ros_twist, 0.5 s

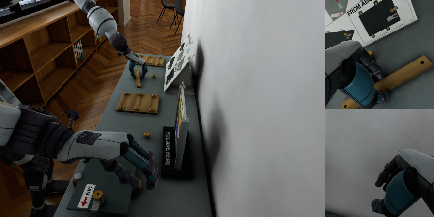R 579 -624 274, 59 -27 -76, 69 -32 65, 29, tips 21 33 153, 30 83 154, 6 83 155. L 637 354 21, -1 0 -100, -100 0 1, 23, tips 21 -35 153, 29 -78 155, 5 -78 154. Base. Camera 554 -896 663, 17 79 -58, 98 -16 7

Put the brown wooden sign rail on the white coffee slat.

right_twist: {linear: {x: 0.000, y: 0.000, z: 0.000}, angular: {x: 0.00, y: 0.00, z: 0.00}}
right_gripper: {position: 0.029}
right_thumb: {thumb_x: 0.000, thumb_y: 0.000, thumb_z: 0.000}
right_index: {index_x: 0.000, index_y: 0.000, index_z: 0.000}
right_middle: {middle_x: 0.000, middle_y: 0.000, middle_z: 0.000}
left_twist: {linear: {x: 0.005, y: -0.031, z: 0.138}, angular: {x: 0.00, y: 0.00, z: -0.01}}
left_gripper: {position: 0.008}
left_thumb: {thumb_x: 0.000, thumb_y: 0.000, thumb_z: 0.000}
left_index: {index_x: 0.000, index_y: 0.000, index_z: 0.000}
left_middle: {middle_x: 0.000, middle_y: 0.000, middle_z: 0.000}
cmd_vel: {linear: {x: 0.000, y: 0.000}, angular: {z: 0.000}}
